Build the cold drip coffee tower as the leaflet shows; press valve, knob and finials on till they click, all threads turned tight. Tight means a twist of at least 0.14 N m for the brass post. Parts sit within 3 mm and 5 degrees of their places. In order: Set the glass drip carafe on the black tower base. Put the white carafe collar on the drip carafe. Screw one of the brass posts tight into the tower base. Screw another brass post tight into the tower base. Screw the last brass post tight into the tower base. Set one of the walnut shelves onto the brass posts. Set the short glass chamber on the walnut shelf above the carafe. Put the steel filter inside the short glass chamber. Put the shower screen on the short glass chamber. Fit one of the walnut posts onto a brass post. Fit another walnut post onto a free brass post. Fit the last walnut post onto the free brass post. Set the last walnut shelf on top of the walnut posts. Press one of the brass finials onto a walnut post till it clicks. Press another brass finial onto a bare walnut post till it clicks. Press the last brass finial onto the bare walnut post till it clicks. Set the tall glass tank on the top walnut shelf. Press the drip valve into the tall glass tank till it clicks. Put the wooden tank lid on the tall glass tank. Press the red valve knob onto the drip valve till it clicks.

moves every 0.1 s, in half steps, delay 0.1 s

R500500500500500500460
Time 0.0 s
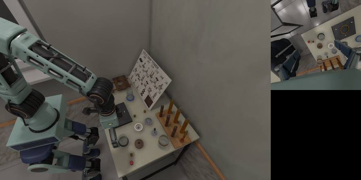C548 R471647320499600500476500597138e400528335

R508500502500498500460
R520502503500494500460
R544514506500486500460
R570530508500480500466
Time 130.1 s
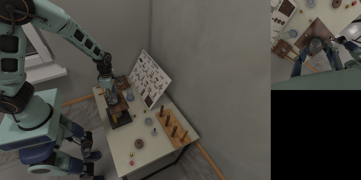C548 R460658381500600499489499401070e429517339

R500448500500502500500
R502448501500504500500
R512464495500506500500
R526486486499506502500
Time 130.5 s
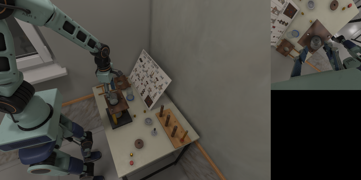C548 R460647381501600500487500401070e422512336

R548510475499510502500
R567530466500514500500
R586548457500518500500e561538496
R596560451500520500500e574548495
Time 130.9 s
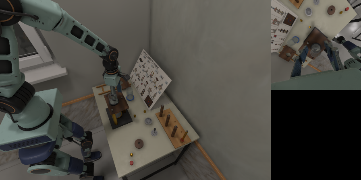C548 R474652373500600500476499403070e430517334

R601568448500520500500
R601570446501522498500
R599572448499522498500
R599572448499522498500
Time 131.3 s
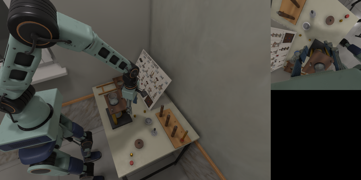C548 R496667362499600500461499408070e448532330

R598574449501522498500
R596574451501522496500
R586570457499520496500
R574562462499518498500
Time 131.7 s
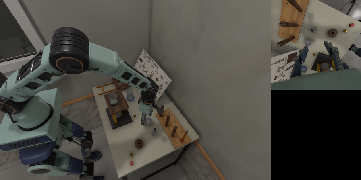C548 R514681353498600500448499414070e458545327

R557548472501514498500
R536532483501508496500
R517514492499504496500
hold
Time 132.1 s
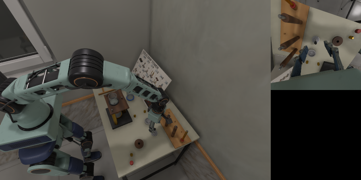C548 R524691347499600500441499419070e465560325

hold
hold
R501516502500500500461
R499532502
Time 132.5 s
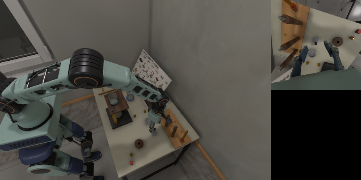C548 R524691347500600499441499419069e465559326

R500538500
R500530500
R499516502
R499506502
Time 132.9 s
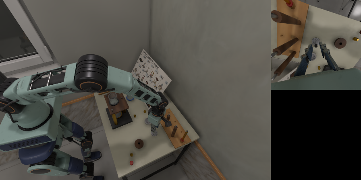C548 R524698347499600499441499419031e467565326

R500500500
hold
R500500500500500500469
hold
hold
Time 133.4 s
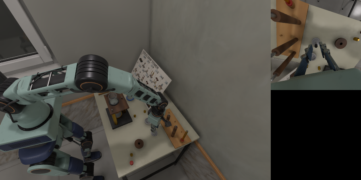C548 R524698347499600499441499419023e467565326

hold
hold
hold
R500496500
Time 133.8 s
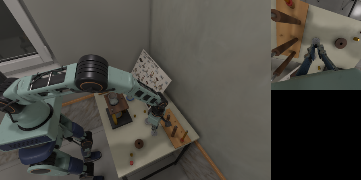C548 R524698347499600499441499419012e467565326

R500480500
R500460500500498500500
R495434503500496500500
R490410506500496500500
